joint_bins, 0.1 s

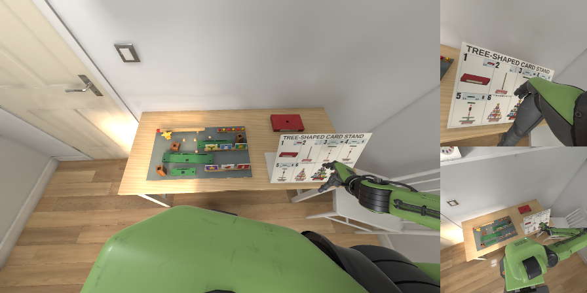R joints -54 101 123 -38 119, 382 -370 229, 4 11 -99, 96 -30 0, 96, tips 15 -12 123, 21 106 124, 4 106 125, -13 107 122. Torso joints 862. Base. Head 11 61. Camera 115 13 820, 48 10 -87, 20 -98 0

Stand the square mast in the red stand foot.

126 122 139 114 133 255 128 128 128 128 128 128 128 128 128 128 128 128 128 128 128 128 128 128
